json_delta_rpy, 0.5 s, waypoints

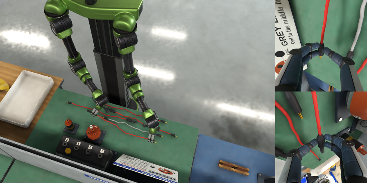R 346 30 66, 36 -40 -84, 89 -13 45, 15, tips 0 -17 144, 12 16 146, -12 15 146. L 417 524 64, 45 7 -89, -89 12 -44, 9, tips 0 14 144, 12 -12 146, -12 -12 146. Base. Camera 1087 631 1852, -50 -16 -85, -31 95 0

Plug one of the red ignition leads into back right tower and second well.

{"right": {"position": {"x": -1.9, "y": -1.4, "z": 0.7}, "grip": 0.00, "thumb": {"thumb_x": 0.0, "thumb_y": 18.3, "thumb_z": -7.3}, "index": {"index_x": 0.0, "index_y": -15.1, "index_z": -6.1}, "middle": {"middle_x": 0.0, "middle_y": -14.1, "middle_z": -6.0}}, "left": {"position": {"x": -0.7, "y": -1.2, "z": 0.3}, "grip": 0.00, "thumb": {"thumb_x": 0.0, "thumb_y": -16.6, "thumb_z": -7.3}, "index": {"index_x": 0.0, "index_y": 15.9, "index_z": -7.1}, "middle": {"middle_x": 0.0, "middle_y": 16.0, "middle_z": -7.0}}, "base": {"forward": -0.2, "left": 0.1, "turn_left": 0.0}}
